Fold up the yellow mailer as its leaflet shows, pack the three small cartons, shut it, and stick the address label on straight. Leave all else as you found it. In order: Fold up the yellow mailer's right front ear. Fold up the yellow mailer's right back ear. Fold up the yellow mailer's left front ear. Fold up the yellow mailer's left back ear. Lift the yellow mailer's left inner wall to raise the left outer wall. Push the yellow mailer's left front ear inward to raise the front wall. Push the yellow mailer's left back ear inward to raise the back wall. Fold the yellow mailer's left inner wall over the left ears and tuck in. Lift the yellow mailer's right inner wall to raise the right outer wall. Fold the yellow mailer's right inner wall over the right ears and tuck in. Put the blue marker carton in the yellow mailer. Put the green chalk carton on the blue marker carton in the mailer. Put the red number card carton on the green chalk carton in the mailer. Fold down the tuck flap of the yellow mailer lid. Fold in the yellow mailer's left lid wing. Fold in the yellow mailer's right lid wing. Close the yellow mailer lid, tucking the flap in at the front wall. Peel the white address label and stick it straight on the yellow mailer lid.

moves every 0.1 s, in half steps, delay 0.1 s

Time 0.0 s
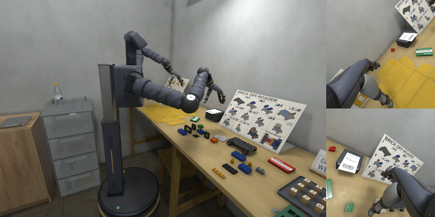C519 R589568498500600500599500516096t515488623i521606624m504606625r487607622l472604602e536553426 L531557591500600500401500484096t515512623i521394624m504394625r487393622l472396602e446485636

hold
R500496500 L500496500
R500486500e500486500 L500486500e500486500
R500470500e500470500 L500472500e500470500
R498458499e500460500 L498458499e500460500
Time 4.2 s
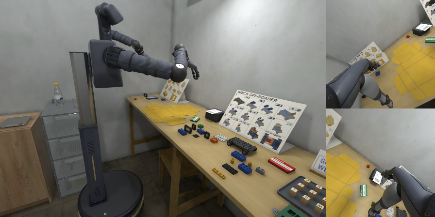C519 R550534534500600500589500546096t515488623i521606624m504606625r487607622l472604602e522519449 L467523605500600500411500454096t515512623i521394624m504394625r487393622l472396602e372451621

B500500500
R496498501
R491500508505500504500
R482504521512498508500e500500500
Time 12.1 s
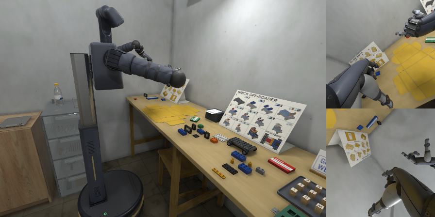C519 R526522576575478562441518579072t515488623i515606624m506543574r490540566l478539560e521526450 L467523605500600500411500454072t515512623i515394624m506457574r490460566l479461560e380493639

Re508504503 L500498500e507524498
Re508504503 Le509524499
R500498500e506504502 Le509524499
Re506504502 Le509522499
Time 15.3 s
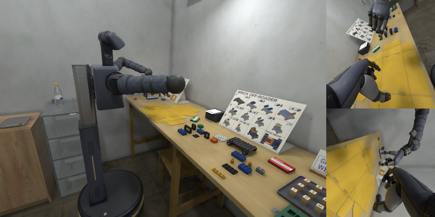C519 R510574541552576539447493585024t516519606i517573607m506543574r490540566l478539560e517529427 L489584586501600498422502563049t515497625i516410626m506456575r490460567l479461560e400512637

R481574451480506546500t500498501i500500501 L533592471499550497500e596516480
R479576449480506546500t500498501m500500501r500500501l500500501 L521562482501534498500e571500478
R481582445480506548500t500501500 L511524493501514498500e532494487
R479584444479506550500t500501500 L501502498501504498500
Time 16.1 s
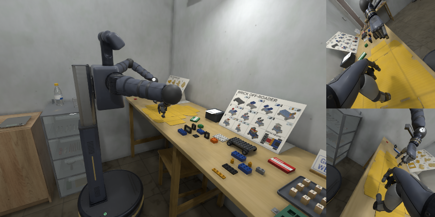C519 R500606519495599512462487591022t516521607i517572608m506544574r490540566l479539560e513539417 L494600581502600498445503583049t515497625i516410626m506456575r490460567l479461560e419515633

hold
hold
hold
R500502500 L500502500
Re501494503 Le505492497
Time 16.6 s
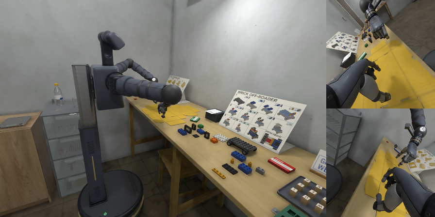C519 R500606519495599511462487591022t516521607i517572608m506544574r490540566l479539560e513540417 L494600581502600498445503583049t515497625i516410626m506456575r490460567l479461560e419515633

Re501488503 Le510482495
R500500500e503484505 Le517472493
Re503482505 Le522464491
Re504480508 Le525460487
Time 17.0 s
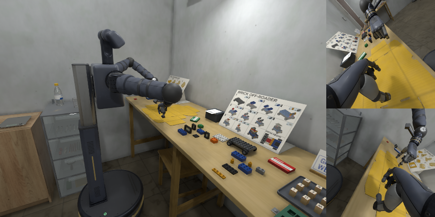C519 R500606519495599511461488591022t516521607i517572608m506544574r490540566l479539560e513538418 L494600581502600497445503583049t515497625i516410626m506456575r490460567l479461560e421512632

Re504480508 Le526460486
R500500500e502480507 L500500500e524464485
Re503484505 Le521470488
R500498500 L500498500
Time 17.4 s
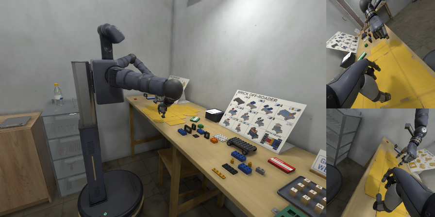C519 R500606519495599511461487591022t516521607i517572608m506544574r490540566l479539560e514533419 L494600581502600497445503583049t515497625i516410626m506456575r490460567l479461560e426503629

hold
hold
hold
hold
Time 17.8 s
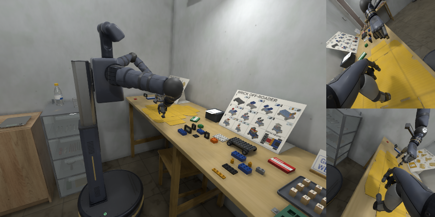C519 R500606519495599511462487591022t516521607i517572608m506544574r490540566l479539560e514532419 L494600581502600498445503583049t515497625i516410626m506456575r490460567l479461560e427501628

Re500496500 Le505494497
R500492500e500488500 L500492500e505486497
R500476500e500476500 L500478500e503474499
R498462499e500464500 L500462500e498462499
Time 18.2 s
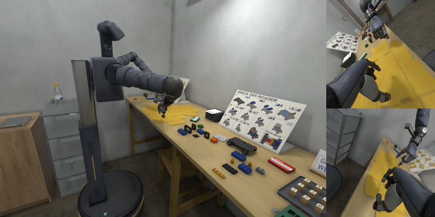C519 R500605519495599512462487591022t516521607i517572608m506544574r490540566l479539560e514531420 L494599581502600497445503583049t515497625i516410626m506456575r490460567l479461560e428500628

R498448499e499456497 L498448499e496454501
R498446499e499454497 L498446499e496452501
R500454500e500456500 L500454500e500456500
R500462500e500458500 L500460500e503458499
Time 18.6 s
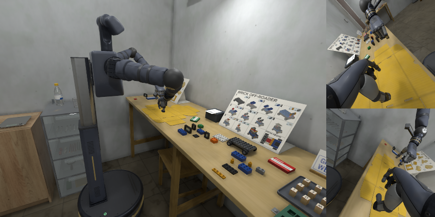C519 R500594519495599512461487591022t516521607i517572608m506544574r490540566l479539560e514522419 L494588581502600498445503583049t515497625i516410626m506456575r490460567l479461560e427491628

R502460501e500458500 L500460500e500458500
R500458500e500458500 L500458500e500458500
R500462500e500460500 L500460500e502462501
R498474499e501466503 L500472500e504470501
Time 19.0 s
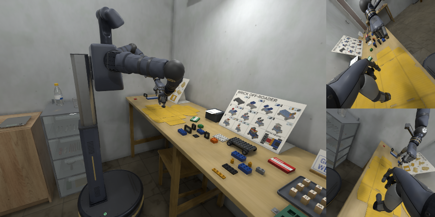C519 R500585519495599511461487591022t516521607i517572608m506544574r490540566l479539560e514513419 L494579581502600497445503583049t515497625i516410626m506456575r490460567l479461560e427482628

R500488500
hold
hold
hold
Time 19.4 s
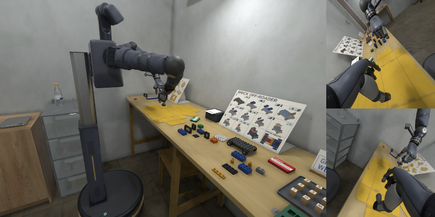C519 R500583519495599511462488591022t516521607i517572608m506544574r490540566l479539560e514509420 L494577581502600498445503583049t515497625i516410626m506456575r490460567l479461560e428478628

hold
hold
L498496506
L496492518503498499500
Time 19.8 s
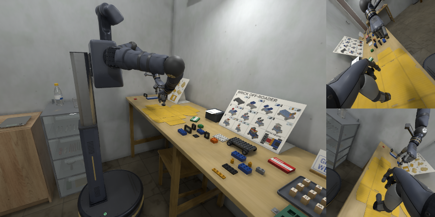C519 R500583519495599511462487591022t516521607i517572608m506544574r490540566l479539560e514509419 L494577581502600498445503583049t515497625i516410626m506456575r490460567l479461560e428478628

L492488535505496497500
L484480554508494496500
L477474568510492497500
L471468579510490495500
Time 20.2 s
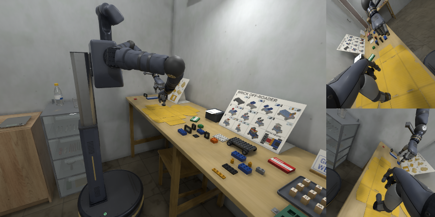C519 R500583519495599512462487591022t516521607i517572608m506544574r490540566l479539560e514509419 L492574591504600502442501581049t515497625i516410626m506456575r490460567l479461560e423475630

L462466586512488496500
L455462590512486496500
L449462588510484495500
L440464583507484492500
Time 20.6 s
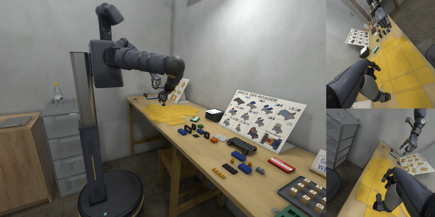C519 R500583519495599512462487591022t516521607i517572608m506544574r490540566l479539560e514509419 L484566610508599510434497575049t515497625i516410626m506456575r490460567l479461560e407470633

L435470575505484491500
L433478562503486492500
L434490552500486494500e393534504
L436506540494484492500e396556503
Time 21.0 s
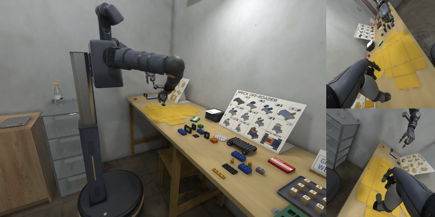C519 R500583519495599512461487591022t516521607i517572608m506544574r490540566l479539560e514509419 L470560625513598514426500567049t515497625i516410626m506456575r490460567l479461560e384470635

L442524527490484492500e401574500
L454538512487486494500e420588498
L468548494485488495500e440598497
L486552474483492494500e458604494
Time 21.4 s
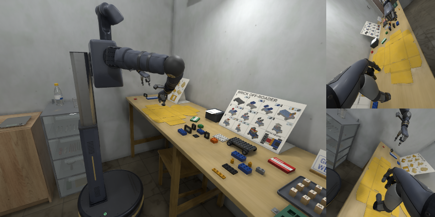C519 R500583519495599512461487591022t516521607i517572608m506544574r490540566l479539560e514509419 L459566629518598508419510558049t515497625i516410626m506456575r490460567l479461560e363486635

L500552458483498494500e471606492
L512548445485502495500e486602491
L524542436485506493500e503598491
L534532431486508491500e516590491
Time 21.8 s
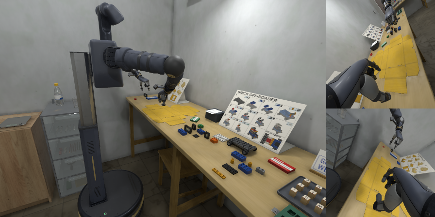C519 R500583519495599511462487591022t516521607i517572608m506544574r490540566l479539560e514509419 L460577619522598496419520555049t515497625i516410626m506456575r490460567l479461560e356509633

L536528432487510494500e522582491
L534522438491510495500e528566493
L532516443493510496500
L527510452493508496500
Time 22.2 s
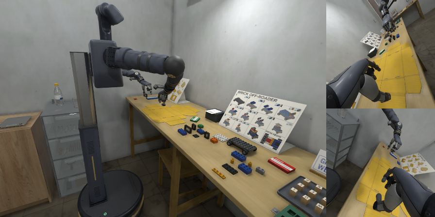C519 R500583519495599511462488591022t516521607i517572608m506544574r490540566l479539560e514509420 L467583605525596486425529559049t515497625i516410626m506456575r490460567l479461560e361527632

L519508462494506498500
L513506475496504499500
L507502485
hold
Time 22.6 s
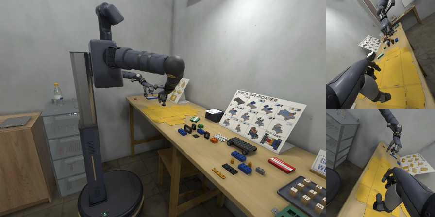C519 R500583519495599511462487591022t516521607i517572608m506544574r490540566l479539560e514509419 L471585597526595481428532561049t515497625i516410626m506456575r490460567l479461560e365535630

hold
R500534500 L533524477508512507500
R501568498 L563548456516524516500
R504586499 L582558445519526519500
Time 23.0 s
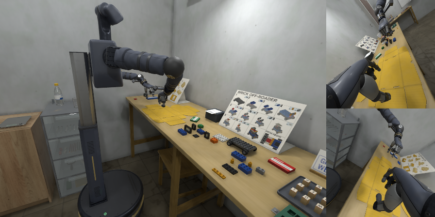C519 R500588519495599511461488591022t516521607i517572608m506544574r490540566l479539560e514510420 L475588594522596483430527566049t515497625i516410626m506456575r490460567l479461560e369539629

R509586499500502500500 L581558447519526519500
R503582497e501540522 L577558446519528519500
R499574497e501536522 L568552449518526517500
R498546499 L541530467511516510500
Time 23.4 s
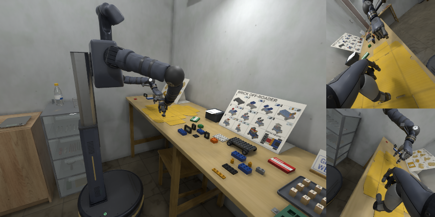C519 R501606519495599511462488592022t516521607i517572608m506544574r490540566l479539560e515519424 L492601583505600494443508582049t515497625i516410626m506456575r490460567l479461560e397552623

hold
hold
R497498501
hold
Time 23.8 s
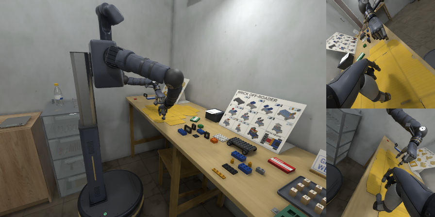C519 R501610519495599511462488592022t516521607i517572608m506544574r490540566l479539560e514522426 L495603580502600497447503585049t515497625i516410626m506456575r490460567l479461560e407554620

hold
R501506498 L506540494503504503500
R500512500 L510572491505510504500
R500514500 L507568492
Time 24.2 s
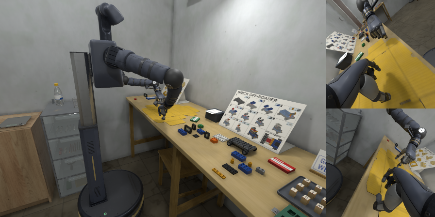C519 R501610519495599511462488592022t516521607i517572608m506544574r490540566l479539560e514523426 L496609579501600499448502586049t515497625i516410626m506456575r490460567l479461560e408555619

R500514500 L503542499
R498522499 L497532501503500499500
R497532503 L495536503t499499500
R499536508 L495542503t499499500
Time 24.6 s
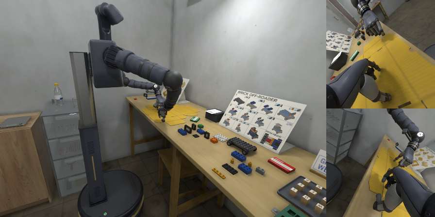C519 R500614519495599511462488592022t516521607i517572608m506544574r490540566l479539560e514525427 L497615579502600500450500587051t516499625i515410626m506456575r490460567l479461560e411558616

R502536511 L496544505t499494500i500505500m500500499r500500499l500500499
R501524517 Lt500488500i501509500m500500497r500500497l500500497
R497508520 L494544506l501500497
R496490518509500505500 Lt499489501i500506501m500500497r500500497
